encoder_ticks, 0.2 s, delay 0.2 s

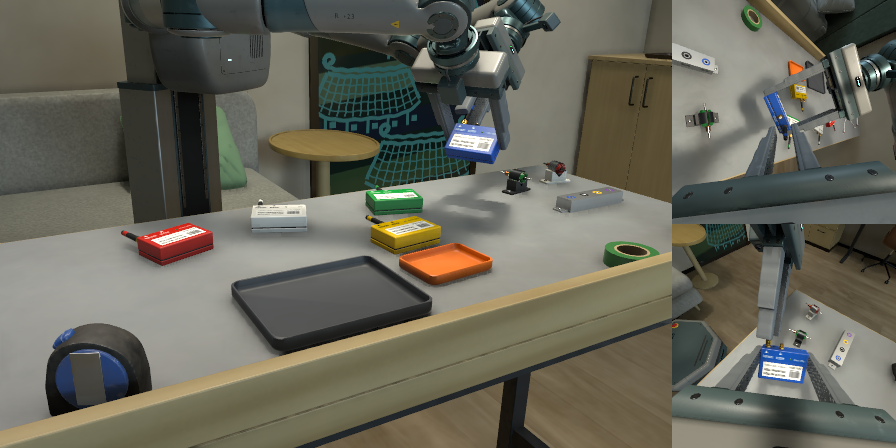R joints 89 42 -91 61 128 -73 110, 760 -254 910, 6 65 -76, 99 -11 -1, 79. L joints 76 -5 -53 45 94 -77 -160, 735 -215 937, -11 -76 -64, -30 -59 75, 28. Torso joints 606. Camera 992 -1201 1095, -43 84 -34, 89 46 0
3066,2525,1015,2747,3509,1219,3296,79,2916,1991,1446,2559,3115,1177,227,28,606

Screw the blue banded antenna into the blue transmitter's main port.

3069,2534,1013,2751,3499,1207,3278,65,2945,2032,1437,2582,3150,1150,264,28,606
